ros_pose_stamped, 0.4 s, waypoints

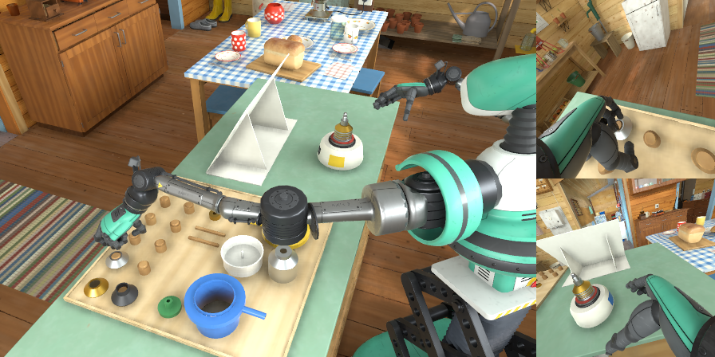R 612 -72 139, -28 71 -65, 92 39 4, 96, tips 15 -12 123, 21 106 124, 4 106 125, -13 107 122, -28 104 102. L 403 840 55, 12 -5 -99, 8 -99 6, 28, tips 16 -17 107, 16 -76 108, 6 -44 75, -10 -40 66, -22 -39 59. Base. Camera -422 748 858, 73 -27 -63, -35 -94 0
right_pose: {position: {x: 0.6120, y: -0.0721, z: 0.1387}, orientation: {x: -0.495, y: -0.762, z: -0.244, w: 0.339}}
right_gripper: {position: 0.0960}
right_thumb: {thumb_x: 0.0150, thumb_y: -0.0120, thumb_z: 0.1231}
right_index: {index_x: 0.0211, index_y: 0.1057, index_z: 0.1242}
right_middle: {middle_x: 0.0040, middle_y: 0.1062, middle_z: 0.1253}
right_ring: {ring_x: -0.0125, ring_y: 0.1067, ring_z: 0.1216}
right_little: {little_x: -0.0281, little_y: 0.1044, little_z: 0.1022}
left_pose: {position: {x: 0.4031, y: 0.8395, z: 0.0546}, orientation: {x: 0.997, y: 0.043, z: 0.057, w: 0.028}}
left_gripper: {position: 0.0281}
left_thumb: {thumb_x: 0.0159, thumb_y: -0.0171, thumb_z: 0.1065}
left_index: {index_x: 0.0161, index_y: -0.0765, index_z: 0.1078}
left_middle: {middle_x: 0.0062, middle_y: -0.0439, middle_z: 0.0745}
left_ring: {ring_x: -0.0100, ring_y: -0.0401, ring_z: 0.0660}
left_little: {little_x: -0.0216, little_y: -0.0386, little_z: 0.0594}
base: {forward: 0.0000, left: 0.0000, turn_left: 0.000}

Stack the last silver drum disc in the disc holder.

right_pose: {position: {x: 0.6230, y: -0.0815, z: 0.1390}, orientation: {x: -0.495, y: -0.762, z: -0.244, w: 0.339}}
right_thumb: {thumb_x: 0.0149, thumb_y: -0.0119, thumb_z: 0.1231}
left_pose: {position: {x: 0.4032, y: 0.8394, z: 0.0547}, orientation: {x: 0.997, y: 0.043, z: 0.057, w: 0.028}}
left_thumb: {thumb_x: 0.0158, thumb_y: -0.0169, thumb_z: 0.1064}
left_index: {index_x: 0.0161, index_y: -0.0766, index_z: 0.1078}
left_middle: {middle_x: 0.0062, middle_y: -0.0436, middle_z: 0.0752}
left_ring: {ring_x: -0.0103, ring_y: -0.0402, ring_z: 0.0667}
left_little: {little_x: -0.0213, little_y: -0.0385, little_z: 0.0595}
base: {forward: -0.0081, left: 0.0077, turn_left: 0.000}
